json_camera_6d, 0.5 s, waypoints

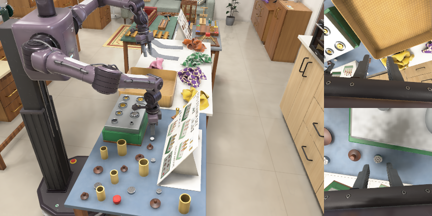R -52 114 1328, -3 81 58, -12 -58 81, 36. L -85 -329 1546, 17 89 42, 65 -43 63, 36. Base. Camera 937, 3 -81 -58
{"right": {"position": [-0.052, 0.114, 1.328], "rotation": [-0.992, 0.041, -0.115, -0.117, -0.581, 0.805], "gripper": 0.036}, "left": {"position": [-0.085, -0.329, 1.546], "rotation": [-0.742, -0.166, 0.650, 0.648, -0.426, 0.631], "gripper": 0.036}, "base": [0.000, 0.000, 0.000]}

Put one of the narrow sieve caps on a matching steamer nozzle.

{"right": {"position": [-0.052, 0.138, 1.345], "rotation": [-0.993, 0.045, -0.112, -0.117, -0.582, 0.805], "gripper": 0.036}, "left": {"position": [-0.085, -0.330, 1.546], "rotation": [-0.742, -0.166, 0.650, 0.648, -0.426, 0.631], "gripper": 0.036}, "base": [0.000, 0.000, 0.000]}
